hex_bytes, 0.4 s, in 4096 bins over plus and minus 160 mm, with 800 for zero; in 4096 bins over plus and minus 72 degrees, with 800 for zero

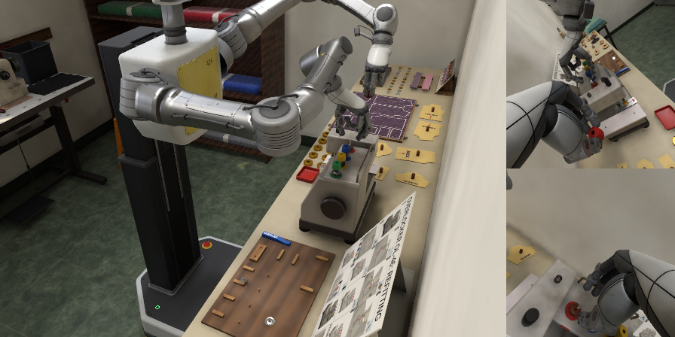R 263 608 1088, 0 100 0, 90 0 -43, 34, tips 14 26 134, 26 76 136, 6 76 136, -11 43 71. L 360 566 1290, 0 100 0, 32 0 95, 14, tips 16 -34 134, 26 -64 135, 6 -63 135, -11 -46 60. Base. Camera 894, -2 55 83, 100 4 0

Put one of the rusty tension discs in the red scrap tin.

7FA7F28D2800800800AB0800800800800800800800800800800800800800800800800800800FFF8008007F4800800800800800800800800800800800800
